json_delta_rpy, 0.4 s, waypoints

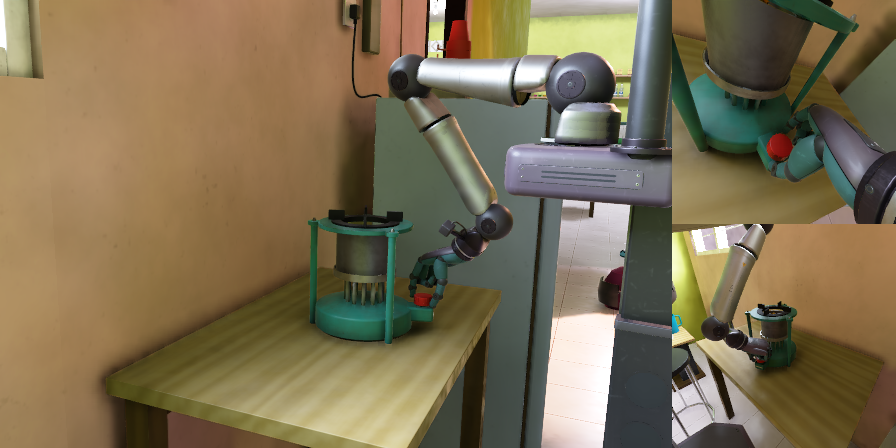R 363 -61 73, 18 20 -96, 90 -43 8, 33, tips 15 14 124, 15 80 126, 6 44 74, -10 41 66, -21 39 59. Base. Camera -120 1161 470, 50 -85 -18, -86 -51 2

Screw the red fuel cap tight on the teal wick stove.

{"arm": {"position": {"x": 0.4, "y": 2.6, "z": 0.8}, "rotation": {"roll": -13.5, "pitch": 3.6, "yaw": 44.1}, "grip": 0.34, "thumb": {"thumb_x": 0.2, "thumb_y": -0.4, "thumb_z": 0.0}, "index": {"index_x": 0.2, "index_y": 0.4, "index_z": 0.1}, "middle": {"middle_x": 0.0, "middle_y": 0.0, "middle_z": 0.1}, "ring": {"ring_x": 0.0, "ring_y": 0.1, "ring_z": -0.3}, "little": {"little_x": 0.2, "little_y": 0.0, "little_z": 0.1}}}
